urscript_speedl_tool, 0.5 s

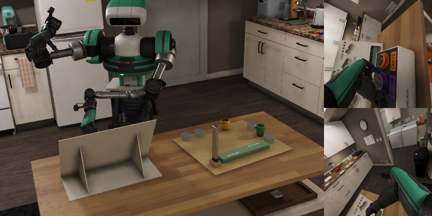R -539 442 1703, 42 53 -74, -88 2 -48, 96, tips 15 -12 123, 21 106 124, 4 106 125, -13 107 122, -28 104 102. L -366 888 1733, 43 88 -21, 39 3 92, 34, tips 15 -12 124, 15 -78 126, 6 -44 63, -10 -43 57, -22 -41 51. Base. Camera 983, -2 39 92, 100 4 0

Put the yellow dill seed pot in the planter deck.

speedl(in_tool([0.000, 0.000, 0.000, 0.00, 0.00, 0.00]), a=5) # right
rq_move(0) # right
set_thumb([0.000, 0.000, 0.000]) # right
set_index([0.000, 0.000, 0.000]) # right
set_middle([0.000, 0.000, 0.000]) # right
set_ring([0.000, 0.000, 0.000]) # right
set_little([0.000, 0.000, 0.000]) # right
speedl(in_tool([-0.020, 0.001, -0.030, 0.00, 0.00, 0.00]), a=5) # left
rq_move(128) # left
set_thumb([0.000, 0.013, 0.000]) # left
set_index([0.000, -0.017, 0.000]) # left
set_middle([0.000, 0.000, 0.018]) # left
set_ring([0.001, 0.004, 0.014]) # left
set_little([0.002, 0.002, 0.010]) # left
set_base([0.000, 0.000, 0.000])
